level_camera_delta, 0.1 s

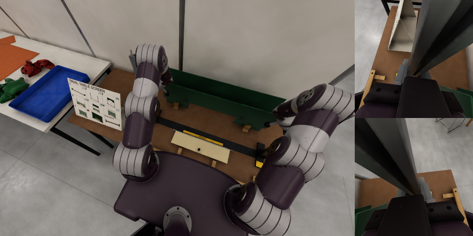R 611 685 264, 61 73 -32, -35 -12 -93, 31. L -209 685 585, -66 73 17, 37 12 92, 31. Base. Camera 1689, 0 87 50, 100 0 0

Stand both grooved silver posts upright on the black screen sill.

R486500496503501492490 L508500487507500504470 B500500500
